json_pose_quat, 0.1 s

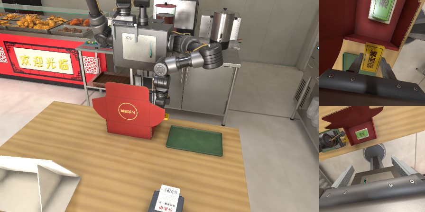R 317 -12 488, 0 0 -100, 0 -100 0, 110. L 418 222 120, 0 1 -100, -100 -5 0, 49. Base. Camera 1421 447 836, -82 -19 -54, -25 97 4
{"right": {"position": [0.317, -0.012, 0.488], "rotation": [0.001, 1.000, -0.001, 0.000], "gripper": 0.110}, "left": {"position": [0.418, 0.222, 0.120], "rotation": [0.002, -0.724, 0.690, 0.003], "gripper": 0.049}, "base": [0.000, 0.000, 0.000]}

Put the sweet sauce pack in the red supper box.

{"left": {"position": [0.422, 0.154, 0.121], "rotation": [0.000, -0.724, 0.690, -0.001], "gripper": 0.037}}
